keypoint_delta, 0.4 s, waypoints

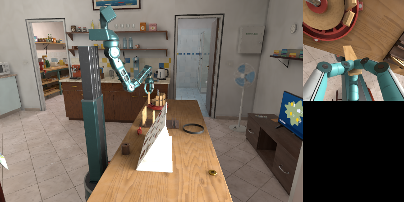R -23 443 1842, -1 98 -20, -20 -20 -96, 4, tips 0 -6 148, 6 4 148, -16 9 153. Base. Camera 635, 0 28 96, 100 0 0

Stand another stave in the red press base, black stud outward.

R509512568508504531504496477t500523483i471483472m541476463 B500500500
